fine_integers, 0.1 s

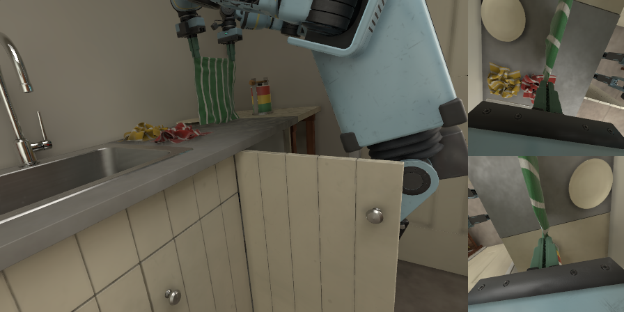R 582 -194 1201, 1 2 -100, 100 -4 1, 3. L 590 48 1209, 0 -9 -100, -100 2 0, 3. Base. Camera -90 838 1064, 56 -79 -26, -83 -55 -12
58239,-19425,120098,-22556,-21777,-413,259,59016,4813,120891,21573,-21915,1069,276,0,0,0

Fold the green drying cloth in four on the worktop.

58240,-19424,119999,-22566,-21777,-393,0,59012,4830,120851,21585,-21924,1056,544,-7,0,0
